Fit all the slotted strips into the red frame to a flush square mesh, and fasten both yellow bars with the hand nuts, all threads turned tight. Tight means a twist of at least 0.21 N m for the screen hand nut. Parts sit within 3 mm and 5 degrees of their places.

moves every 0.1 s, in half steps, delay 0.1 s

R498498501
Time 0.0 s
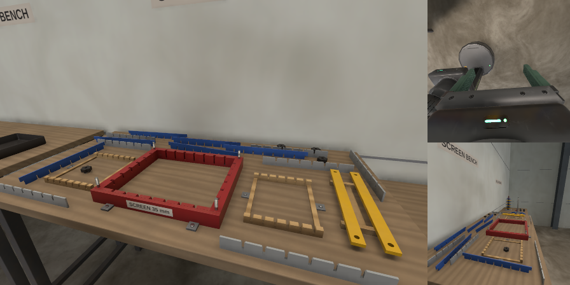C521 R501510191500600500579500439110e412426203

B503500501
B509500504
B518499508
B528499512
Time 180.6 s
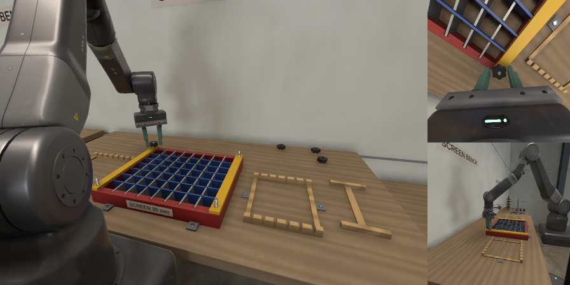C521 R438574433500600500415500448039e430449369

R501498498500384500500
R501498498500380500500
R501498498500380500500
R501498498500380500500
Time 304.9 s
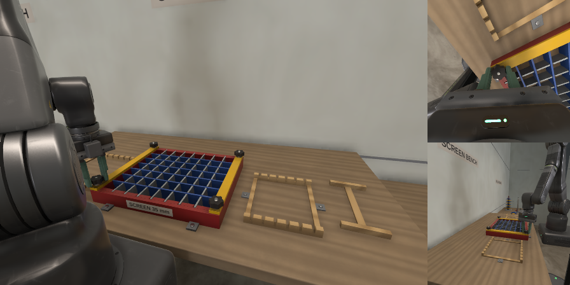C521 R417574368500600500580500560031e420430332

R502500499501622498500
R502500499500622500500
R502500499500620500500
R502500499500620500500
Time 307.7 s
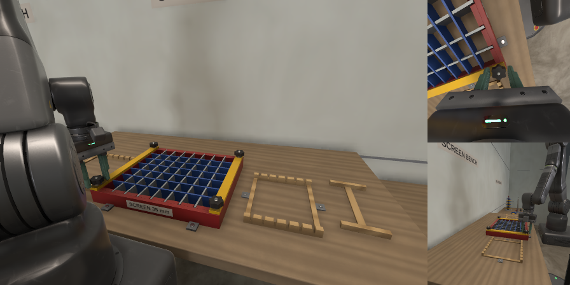C521 R417575368500600500459500409039e419430333

R502498501500382500500
R502498499500380500500
R501500498500380500500
R500500500500380500500
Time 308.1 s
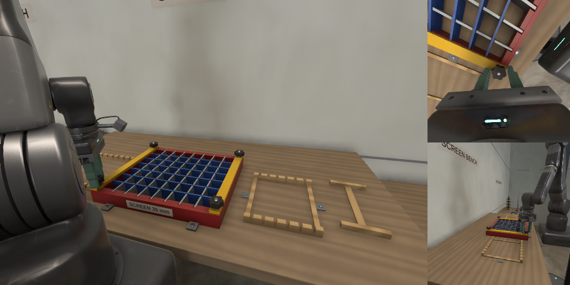C521 R417574368500600500545500410039e419430332

R500500500500380500500
R502498499500378500500
R502498499500378500500
R501500498500380500500
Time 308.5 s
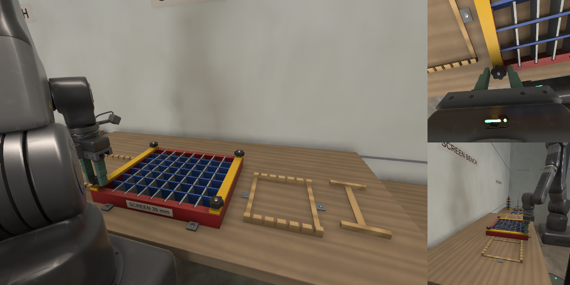C521 R417574368500600500598500479039e419430332

R500500500500380500500
R502500501500380500500
R502500499500380500500
R501500498500380500500
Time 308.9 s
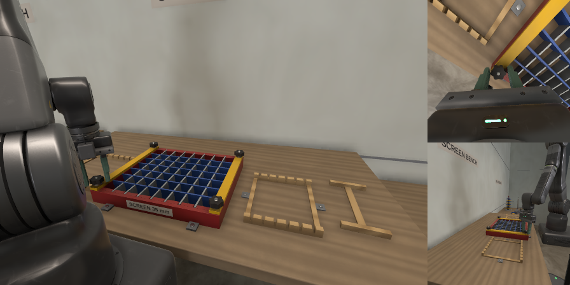C521 R417575368500600500578500563039e419430333

R501498498500378500500
R502498501500378500500
R502500501500380500500
R501500498500380500500
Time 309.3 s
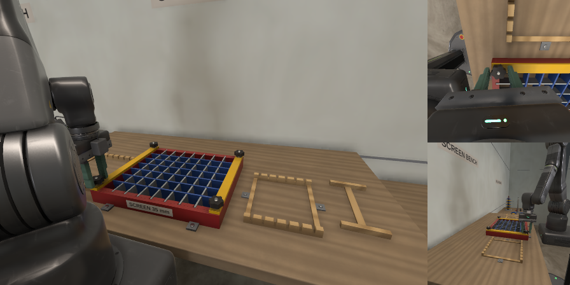C521 R417574368500600500500500600039e419430333

R501500498500380500500
R502498499500380500500
R502498501500380500500
R500500500502380501500
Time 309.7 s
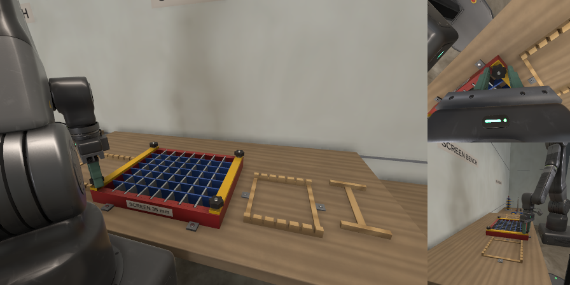C521 R417574368500600500422500563039e419430333

R501500498500378500500
R501500498500382500500
R502500501500400500500
R502500499500422500461
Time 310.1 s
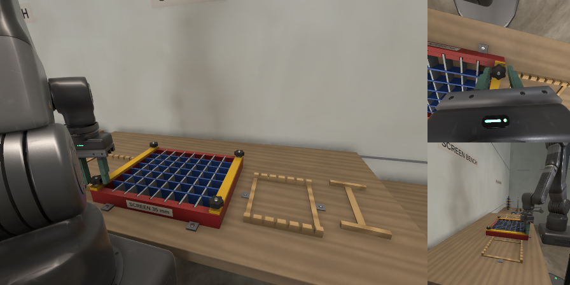C521 R417575368500600500401500484039e419430333

R502498499500456500500
R500498500499484502500
hold
R502498501500506500500
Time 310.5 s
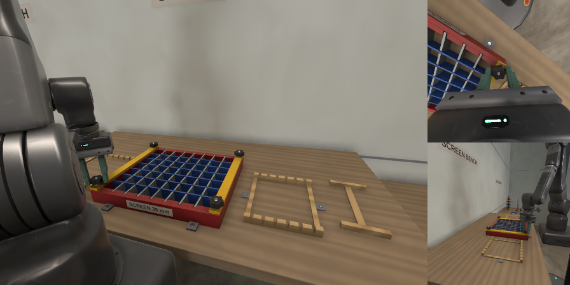C521 R417575368500600500407500464032e419430333

R502498501500530500500
R502498501500560500500
R502498501500592500500
R502498501500612500500
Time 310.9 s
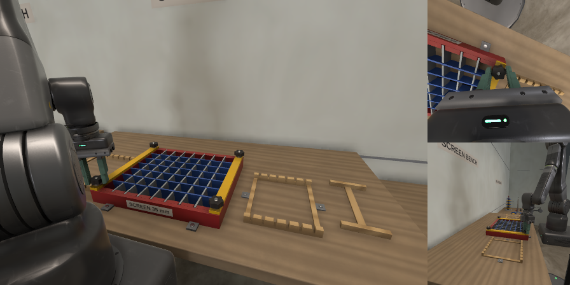C521 R417575368500600500400500504032e419430333

R502498501500620500500
R502498501500622500500
R502498501500622500500
R502498501500622500500
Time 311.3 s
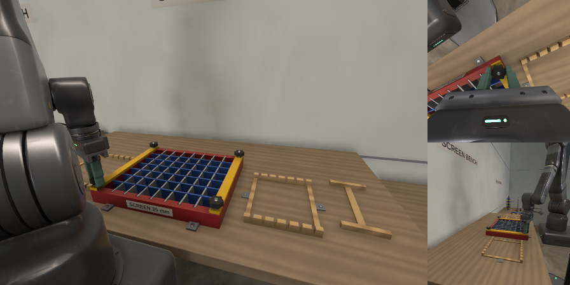C521 R417575368500600500440500580032e419430333

R502500501500622500500
R502500501500622500500
R502500501500622500500
R502500499500620500500
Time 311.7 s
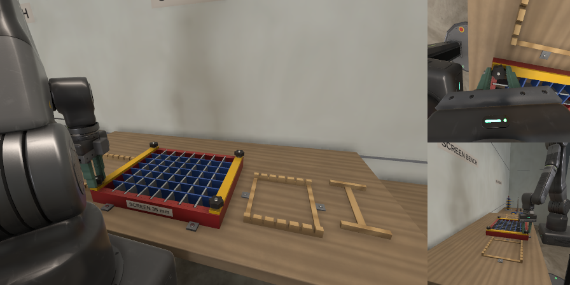C521 R417575368500600500525500597032e419430333

R502500499500620500500
R502500499500622500500
R502500499500622500500
R502500499500620500500
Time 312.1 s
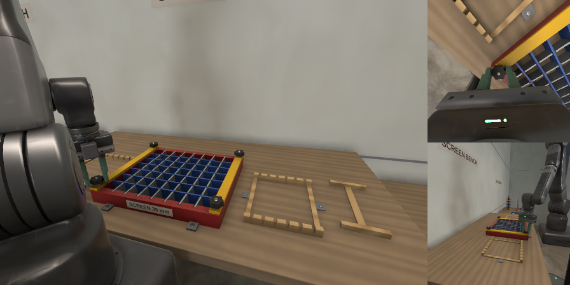C521 R417575368500600500591500541032e419430333

R502500499500620500500
R502500499500620500500
R502500499500620500500
R502500499500622500500
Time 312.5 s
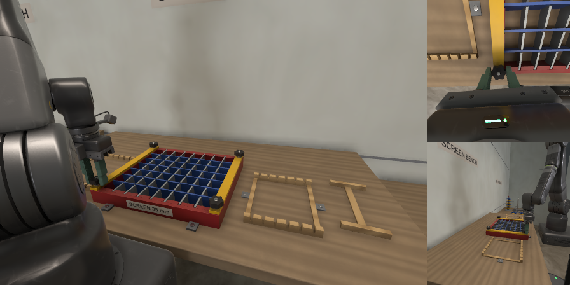C521 R417575368500600500589500455032e419430333

R502500499500622500500
R502498499500620500500
R502498499500620500500
R502498501500620500500
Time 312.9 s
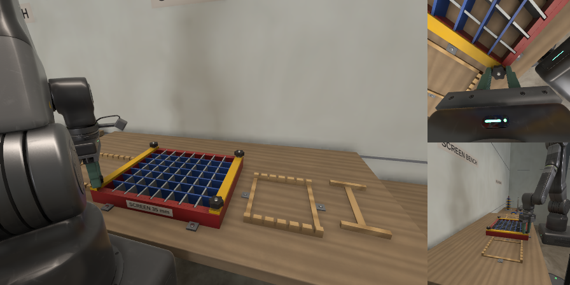C521 R417575368500600500521500402032e419430333

R502498501500622500500
R502498501500618500500
R502498501500600500500
R502498501500578500500
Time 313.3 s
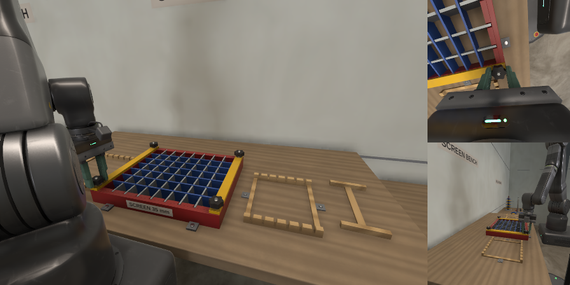C521 R417575368500600500441500419032e419430333

R502498501500546500500
hold
hold
hold
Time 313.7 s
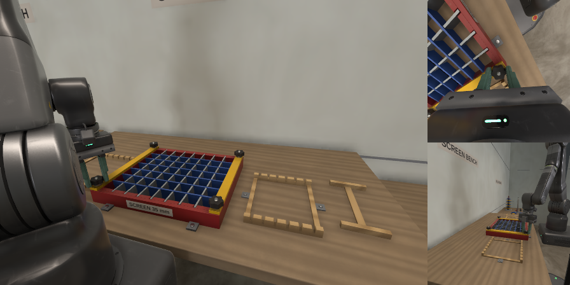C521 R417575368500600500426500433032e419430333

R502498501500500500510
R502498501500500500507
hold
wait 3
R501500498500482500500
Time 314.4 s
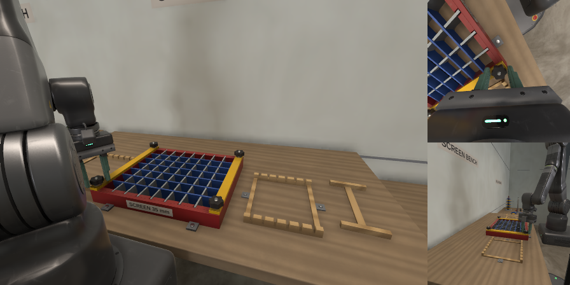C521 R417575368500600500426500433039e419430333

R501500498500454500500
R501500498500424500500
R502500501499398502500
R502500501499384502500
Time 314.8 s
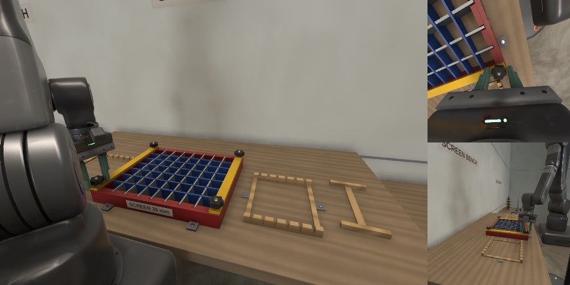C521 R417575368500600500459500409039e419430333

R501500498500380500500
R501498498500380500500
R501498498500380500500
R502500501500380500500
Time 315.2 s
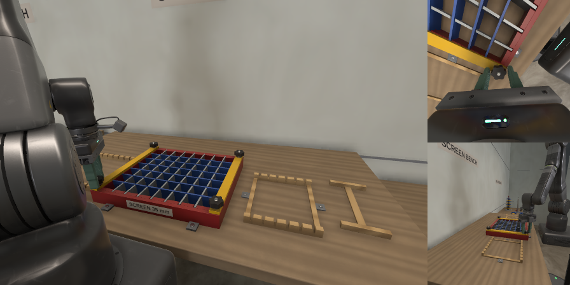C521 R417575368500600500545500411039e419430333

R502500501500380500500
R500500500500380500500
R501498498500380500500
R501498498500378500500
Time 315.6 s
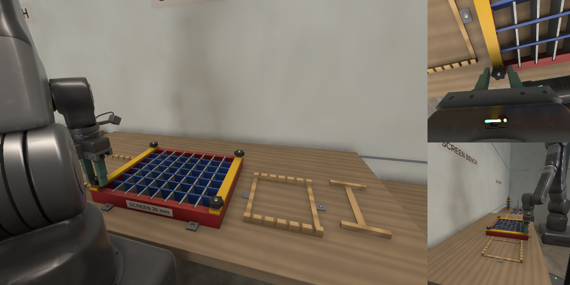C521 R417575368500600500598500479039e419430333

R502500499500378500500
R502500499500380500500
R502500499500380500500
R500500500500380500500
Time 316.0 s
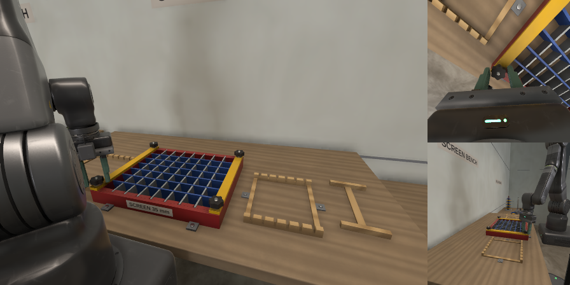C521 R417575368500600500578500563039e419430333

R500500500500380500500
R501498498500380500500
R502498499500380500500
R502500499500378500500
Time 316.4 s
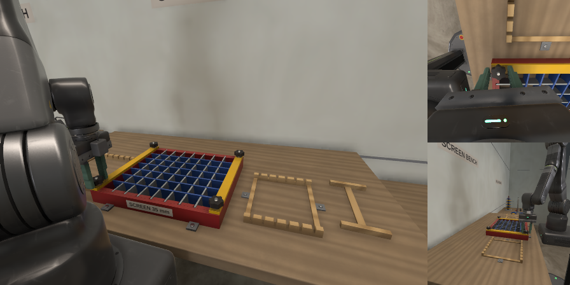C521 R417575368500600500500500600039e419430333

R502500501500378500500
R500500500500380500500
R500498500500380500500
R501498498500380500500
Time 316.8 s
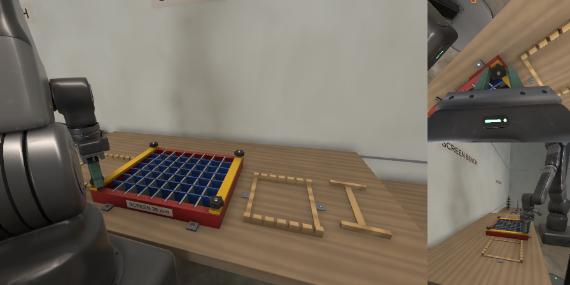C521 R417575368500600500422500563039e419430333

R502500499500380500500
R502500499500390500500
R500500500500408500500
R500498500499438502461
